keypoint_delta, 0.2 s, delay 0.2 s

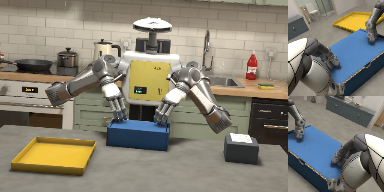R -63 463 1832, 33 94 -4, 16 -10 -98, 35, tips 15 27 133, 24 77 135, 7 79 135, -11 80 131. L 98 464 1818, -33 94 3, 36 10 93, 43, tips 14 -25 134, 25 -83 135, 6 -86 135, -11 -89 132. Base. Camera 559, 1 20 98, 100 -6 0

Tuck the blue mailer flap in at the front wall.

R500509498502499499500502508t500499501i500500500m500498500r500499500 L500510498498499501502502509t500500500i500501500m500504500r500505500 B500500500
